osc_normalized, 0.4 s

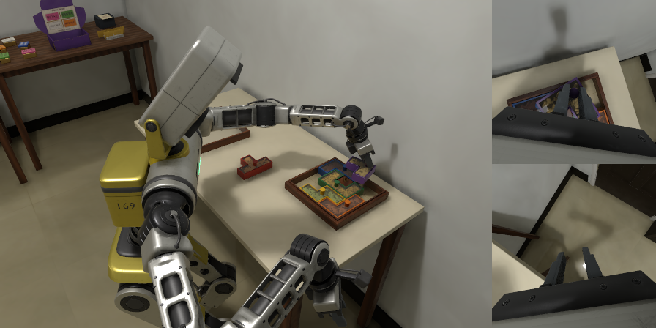R 430 -330 148, 40 -8 -91, -20 -98 0, 33. L 669 242 122, 45 4 -89, 7 -100 0, 18. Base. Camera 208 -778 917, 3 79 -61, 100 -4 -1

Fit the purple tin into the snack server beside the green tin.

[0.000, 0.000, 0.000, 0.000, 0.000, 0.000, 0.41, 0.119, -0.275, -0.140, -0.012, -0.007, -0.368, 1.00, 0.000, 0.000, 0.000]
